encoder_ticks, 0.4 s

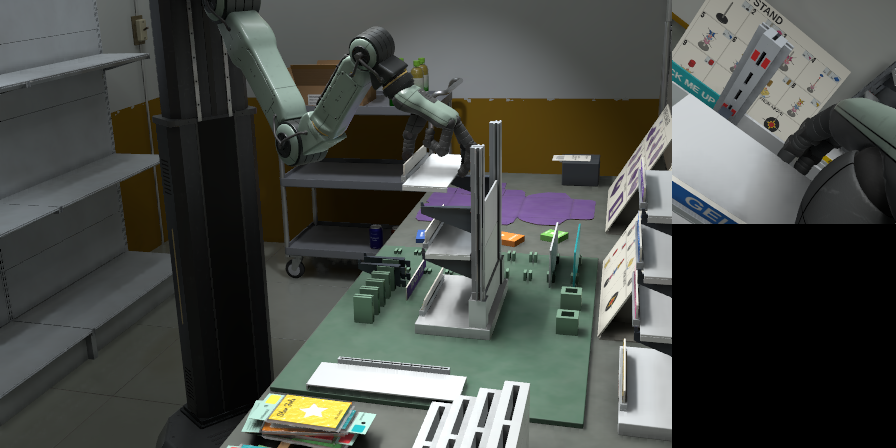R joints -1 35 102 21 -105 -24, 690 96 306, -2 -1 -100, 80 59 -2, 89, tips 19 3 149, 31 111 150, 8 111 150, -13 52 68. Torso joints 717. Base. Camera 1916 -996 705, -79 54 -30, 58 81 -5
2036,2443,3203,2283,854,1771,89,19,3,149,31,111,150,8,111,150,-13,52,68,717,0,0,2048

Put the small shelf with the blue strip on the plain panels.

2031,2479,3112,2274,913,1751,74,20,20,149,30,104,150,8,103,149,-13,52,68,717,0,0,2048
